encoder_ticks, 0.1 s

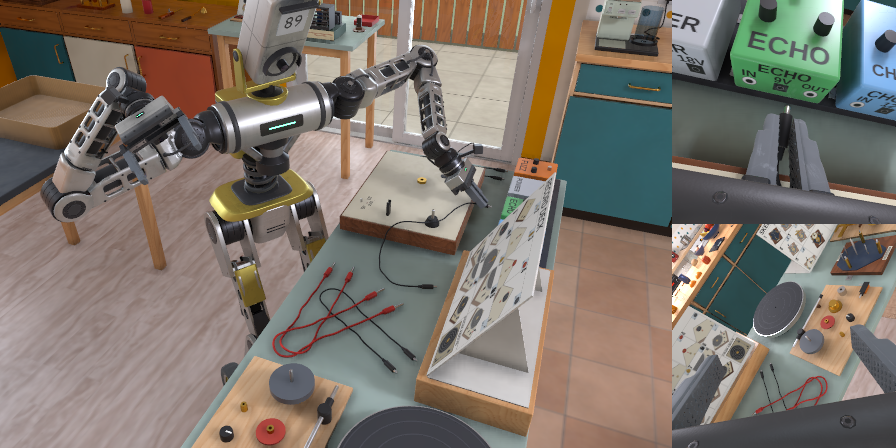R joints 18 75 57 144 -86 102 69, 299 -331 432, 90 5 -43, -15 -89 -43, 110. L joints 61 104 -94 130 -160 53 97, 346 492 78, 58 41 -71, 58 -81 1, 11. Torso joints 393. Base. Camera 1273 -551 948, -70 42 -58, 52 85 -1
2253,2902,2696,3681,1067,3205,2835,110,2743,3235,973,3530,224,2651,3147,11,393,0,0,2048

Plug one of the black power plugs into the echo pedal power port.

2253,2902,2697,3681,1067,3206,2835,110,2792,3216,897,3501,195,2644,3161,0,393,0,0,2048
